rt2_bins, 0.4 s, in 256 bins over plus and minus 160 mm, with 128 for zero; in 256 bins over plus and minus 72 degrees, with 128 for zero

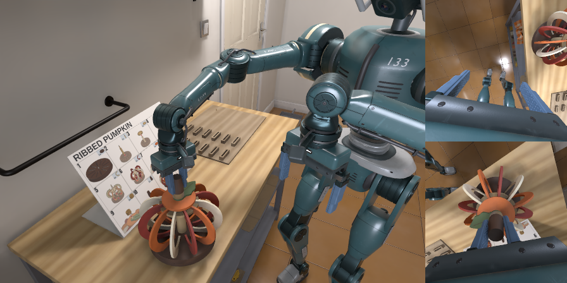R 631 -174 210, -1 1 -100, 99 16 0, 30. L 477 109 327, 0 0 -100, 0 -100 0, 110. Base. Camera 877 345 719, -48 -69 -54, -81 58 -1

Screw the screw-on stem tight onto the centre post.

0 128 128 128 128 128 128 129 128 128 128 128 128 128 0 128 128 128
